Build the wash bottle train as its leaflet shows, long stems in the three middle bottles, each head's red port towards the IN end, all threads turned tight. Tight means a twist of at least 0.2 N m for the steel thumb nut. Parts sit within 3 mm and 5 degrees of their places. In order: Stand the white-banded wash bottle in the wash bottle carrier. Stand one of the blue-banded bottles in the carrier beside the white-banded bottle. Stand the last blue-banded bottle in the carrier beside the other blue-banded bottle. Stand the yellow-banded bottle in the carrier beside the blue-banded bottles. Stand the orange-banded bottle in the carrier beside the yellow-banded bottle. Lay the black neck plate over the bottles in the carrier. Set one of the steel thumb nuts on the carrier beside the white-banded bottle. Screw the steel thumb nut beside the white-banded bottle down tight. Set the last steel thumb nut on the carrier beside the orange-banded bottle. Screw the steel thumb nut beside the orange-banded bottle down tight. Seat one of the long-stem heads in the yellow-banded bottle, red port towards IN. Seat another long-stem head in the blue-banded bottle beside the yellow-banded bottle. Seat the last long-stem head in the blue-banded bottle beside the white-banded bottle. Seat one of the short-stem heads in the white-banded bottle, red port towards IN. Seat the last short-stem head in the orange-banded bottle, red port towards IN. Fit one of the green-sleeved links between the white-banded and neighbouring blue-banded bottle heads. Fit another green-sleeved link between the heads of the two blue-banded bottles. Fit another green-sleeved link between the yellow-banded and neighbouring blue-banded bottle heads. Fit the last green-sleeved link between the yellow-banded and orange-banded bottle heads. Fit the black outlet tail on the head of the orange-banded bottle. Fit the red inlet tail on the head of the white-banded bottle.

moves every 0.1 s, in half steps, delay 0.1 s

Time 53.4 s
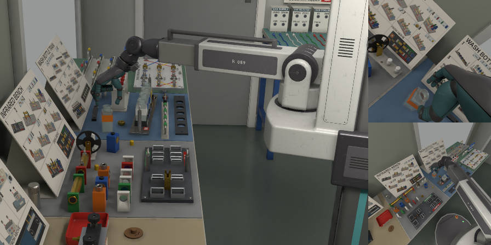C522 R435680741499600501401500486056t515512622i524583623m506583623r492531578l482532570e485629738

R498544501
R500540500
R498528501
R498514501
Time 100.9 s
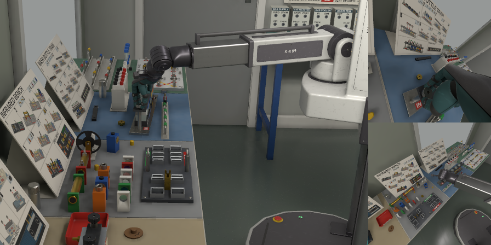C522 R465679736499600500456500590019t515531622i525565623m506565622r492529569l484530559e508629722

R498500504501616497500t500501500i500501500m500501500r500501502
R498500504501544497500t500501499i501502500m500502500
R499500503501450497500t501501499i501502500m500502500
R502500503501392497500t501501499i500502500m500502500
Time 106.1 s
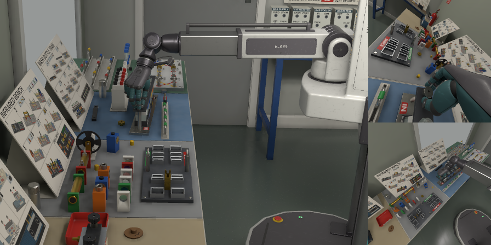C522 R465679737500600501447501415023t515531622i524569623m506569623r491531578l482532570e500629763

R502498499499622503500t501508497i499494499m500495498r500499496l501499497
R498498501499622503500t501510496i499493499m500493498l502499496
R498498501499620503500r500499496
R498498501500618504500r500499496l502500496
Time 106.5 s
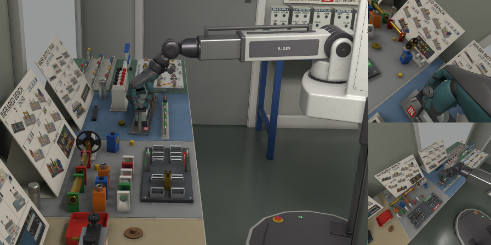C522 R466679737501600500401501486019t516534621i524568623m506568622r491531575l483531567e516629750

R497498502502616503500r500499496l501499496
R497498502501620502500r500499496
R496498505501622502500m500496499r500499496l501499496
R496498505501624502500r500499496l501500496
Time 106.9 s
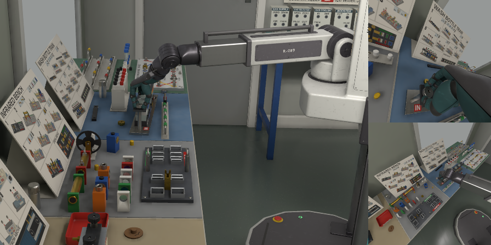C522 R465679736500600500424500565019t516533621i524567623m506566622r492530572l483531562e515629730

R496498505500624500500t499507498i499496499m500498499l500500498
R495500503500622500500t501504499i500499500m500501500r500500501l500500501
R496500505502614499500t503501499i501502500m500502500
R498498504501574497500t503501500m500503501r500501502l500500502
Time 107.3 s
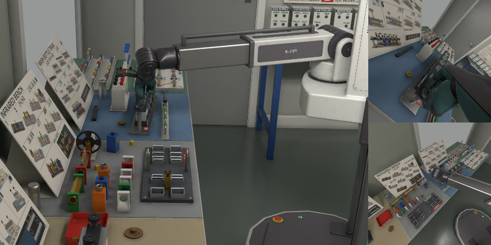C522 R465679736498600500503500600020t513530622i524566623m506565622r492529570l483530560e496629717

Ri500503500l500500502
R498500504499506498500t503502499i500503500m500503500
Rt503501499m500502500
Rt504502499m500501500
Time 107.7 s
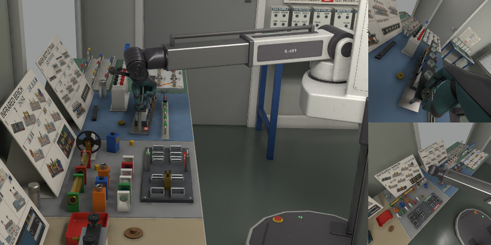C522 R465679736499600501526499597026t513528622i524569623m506568622r492530572l483530562e487629715

R498502504497490499500
R499502503497450499500
R499500503500406500500t503504499
R502500503500382500500
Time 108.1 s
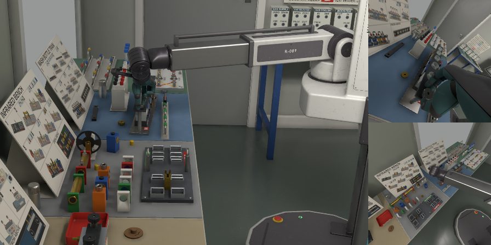C522 R465679736499600500502500600027t517528622i524570623m506569622r492530572l483530562e490629716

R504500502500376500500t501504499
R502500503500376500500
R501500502500376500500t498504499
R501498502498378501500
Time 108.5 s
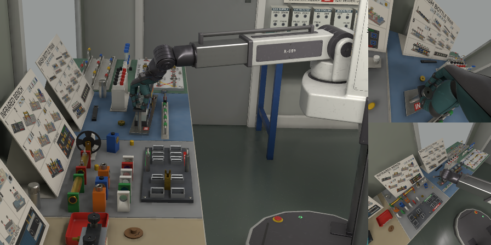C522 R465679737501600501424500565025t519529621i524570623m506569622r492530572l483530562e511629726

R502498503498380501500t498502499
R500498504498382504500t498501499
R498498504497382502500
R498498504498382501500t499499501
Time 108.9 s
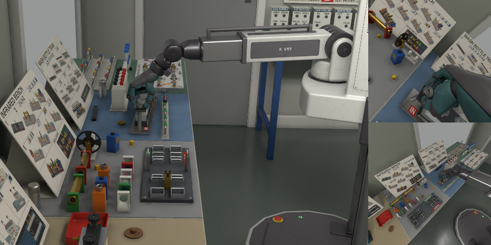C522 R466679737500600502401500485023t516532620i524570623m506569623r492530572l483530562e518629745

R498498504497378499500t499496502i499500500m500501500r500502506l499502509
R497498502497376499500t499499502i499496500
R497496502496382500500t499502501i499493500
R497496502496456500500i500495500
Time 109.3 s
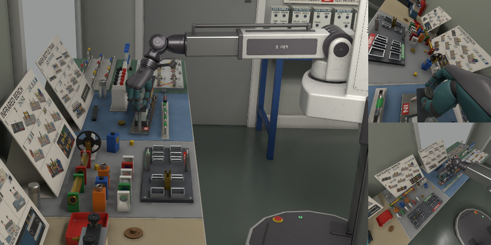C522 R465679737499600502448502415025t515529622i524568623m506570623r492531577l482532569e505629760

R499498503497550499500t500502500i500498500
R501500502497606499500t500504498m500498499r500499499l500501500
R501500502498620501500t501508497i499496499m500496499r500499496l501500497
R499500503499622503500t501510496i499494498m500494498l502499496
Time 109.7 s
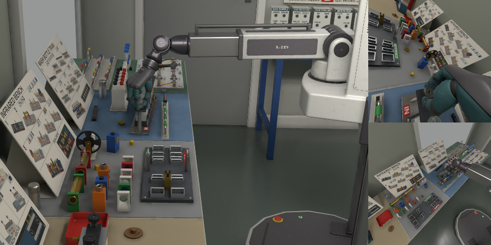C522 R466679737500600501421501438021t515532621i524567623m506570622r492532578l482532570e508629759

R498498501499618503500t501509497m500495499r500499496l502499496
R498498501499616503500i498492498m500495499r500499496l502499496
R497498502501618502500r500499496l501499496
R498498504501620502500t500509497m500496499r500499496l501499496
